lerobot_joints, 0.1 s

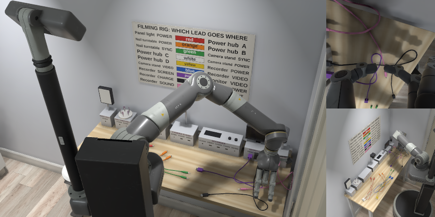R joints 31 76 -49 81 -98 -70 -75, 354 -525 61, -2 10 -99, -100 4 3, 15, tips 0 -21 158, 30 123 158, 0 18 160, -30 117 164. Torso joints 857. Base. Camera -809 -318 1312, 79 17 -59, 16 -99 -6
{"j1.pos": 31.0, "j2.pos": 75.7, "j3.pos": -49.2, "j4.pos": 80.9, "j5.pos": -98.3, "j6.pos": -70.0, "j7.pos": -75.1, "grip.pos": 10, "thumb_x.pos": 0.0, "thumb_y.pos": -20.6, "thumb_z.pos": 158.0, "index_x.pos": 30.3, "index_y.pos": 123.4, "index_z.pos": 158.2, "middle_x.pos": 0.0, "middle_y.pos": 18.1, "middle_z.pos": 160.0, "ring_x.pos": -30.3, "ring_y.pos": 116.5, "ring_z.pos": 164.0, "t1.pos": 857.3, "forward.pos": 0.0, "left.pos": 0.0, "turn_left.pos": 0.0}

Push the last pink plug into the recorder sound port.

{"j1.pos": 31.2, "j2.pos": 76.8, "j3.pos": -49.3, "j4.pos": 80.8, "j5.pos": -98.7, "j6.pos": -68.4, "j7.pos": -83.2, "grip.pos": 11, "thumb_x.pos": 0.0, "thumb_y.pos": -20.7, "thumb_z.pos": 158.1, "index_x.pos": 30.3, "index_y.pos": 125.1, "index_z.pos": 157.3, "middle_x.pos": 0.0, "middle_y.pos": 17.8, "middle_z.pos": 159.6, "ring_x.pos": -30.3, "ring_y.pos": 120.9, "ring_z.pos": 159.9, "t1.pos": 857.4, "forward.pos": 0.0, "left.pos": 0.0, "turn_left.pos": 0.0}
